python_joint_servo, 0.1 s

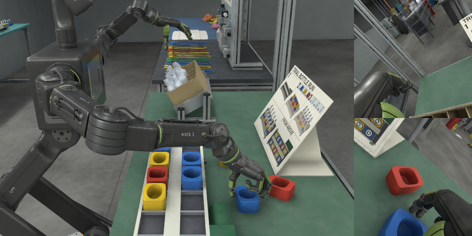R joints 88 55 -105 89 63 -44 46, 584 -298 42, -1 1 -100, 100 6 -1, 69, tips 15 5 124, 24 88 126, 7 89 126, -10 40 66, -22 39 60. L joints 108 95 -67 133 71 -88 52, 374 414 336, 30 10 -95, -89 -32 -31, 96, tips 15 12 123, 21 -106 124, 4 -106 125, -13 -107 122, -28 -104 102. Torso joints 354. Base. Camera 412 -1179 654, -3 92 -39, 100 2 -2
right.servo_j([1.539, 0.954, -1.829, 1.560, 1.101, -0.769, 0.799])
right.gripper.move(0.069)
right.move_thumb(0.015, 0.005, 0.124)
right.move_index(0.024, 0.088, 0.126)
right.move_middle(0.007, 0.089, 0.126)
right.move_ring(-0.010, 0.040, 0.066)
right.move_little(-0.022, 0.039, 0.060)
left.servo_j([1.881, 1.663, -1.176, 2.314, 1.235, -1.544, 0.903])
left.gripper.move(0.096)
left.move_thumb(0.015, 0.012, 0.123)
left.move_index(0.021, -0.106, 0.124)
left.move_middle(0.004, -0.106, 0.125)
left.move_ring(-0.013, -0.107, 0.122)
left.move_little(-0.028, -0.104, 0.102)
torso.move(0.354)
base.move(0.000, 0.000, 0.000)

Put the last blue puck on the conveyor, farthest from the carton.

right.servo_j([1.518, 0.951, -1.830, 1.553, 1.080, -0.752, 0.812])
